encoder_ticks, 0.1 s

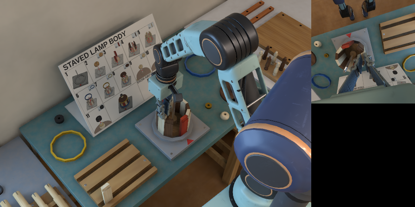R joints -14 25 -19 118 13 39 -17, 451 -17 952, 1 1 -100, -5 100 1, 9. Torso joints 394. Base. Camera -162 518 2028, 48 -39 -78, -62 -78 1
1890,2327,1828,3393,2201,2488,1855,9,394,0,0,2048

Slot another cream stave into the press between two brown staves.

1895,2339,1834,3396,2207,2473,1849,0,394,0,0,2048
